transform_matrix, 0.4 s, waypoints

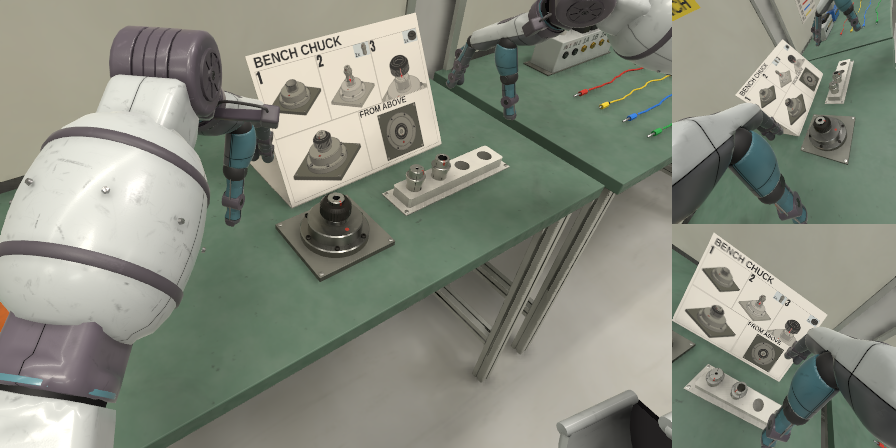R 776 -68 212, 0 -1 -100, 98 20 0, 119, tips 21 -13 152, 30 129 154, 6 130 155. L 663 418 222, 0 -1 -100, -84 54 0, 119, tips 21 14 152, 30 -129 154, 6 -131 155. Camera 111 528 669, 66 -30 -69, -39 -92 3
right matrix: -0.201 0.980 0.001 0.776 0.980 0.201 -0.005 -0.068 -0.005 0.000 -1.000 0.212; gripper: 0.119; thumb: 0.021 -0.013 0.152; index: 0.030 0.129 0.154; middle: 0.006 0.130 0.155
left matrix: -0.536 -0.844 -0.003 0.663 -0.844 0.536 -0.007 0.418 0.007 -0.001 -1.000 0.222; gripper: 0.119; thumb: 0.021 0.014 0.152; index: 0.030 -0.129 0.154; middle: 0.006 -0.131 0.155

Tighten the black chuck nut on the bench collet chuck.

right matrix: -0.201 0.980 0.001 0.776 0.980 0.201 -0.005 -0.068 -0.006 0.000 -1.000 0.212; middle: 0.006 0.131 0.155
left matrix: -0.526 -0.851 -0.003 0.662 -0.851 0.526 -0.007 0.421 0.008 -0.001 -1.000 0.223; middle: 0.006 -0.130 0.154
